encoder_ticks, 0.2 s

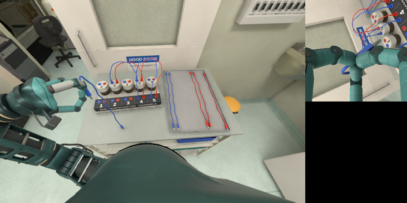R joints -65 48 111 -134 -97 -132, 380 169 1297, 61 -66 -43, 19 66 -73, 3, tips 0 -9 137, 8 5 131, -10 6 137. Torso joints 686. Base. Head -8 54. Camera 102 -10 1570, 58 -8 -81, -14 -99 0
1309,2590,3306,518,939,543,3,0,-9,137,8,5,131,-10,6,137,686,0,0,2048,1954,2667

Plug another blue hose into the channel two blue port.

1272,2549,3219,512,873,657,0,0,0,130,8,4,131,2,-2,128,686,0,0,2048,1954,2667
